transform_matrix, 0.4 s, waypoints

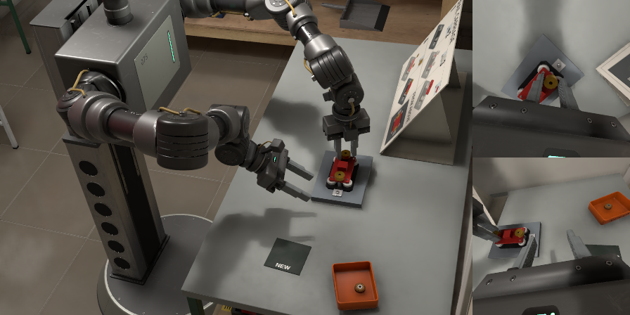R 572 -170 120, 79 14 -59, 18 -98 1, 60. L 623 24 66, 0 0 -100, 86 52 0, 30. Base. Camera 909 -1240 1268, -32 66 -68, 93 34 -10
right matrix: 0.580 0.182 0.794 0.572 0.113 -0.983 0.143 -0.170 0.807 0.006 -0.591 0.120; gripper: 0.060
left matrix: -0.516 0.857 0.005 0.623 0.857 0.516 -0.004 0.024 -0.006 0.002 -1.000 0.066; gripper: 0.030
base: 0.000 0.000 0.000

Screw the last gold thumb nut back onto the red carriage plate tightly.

right matrix: 0.581 0.182 0.794 0.572 0.113 -0.983 0.143 -0.170 0.806 0.007 -0.591 0.120
left matrix: -0.994 0.111 0.004 0.622 0.111 0.994 -0.007 0.023 -0.005 -0.007 -1.000 0.065
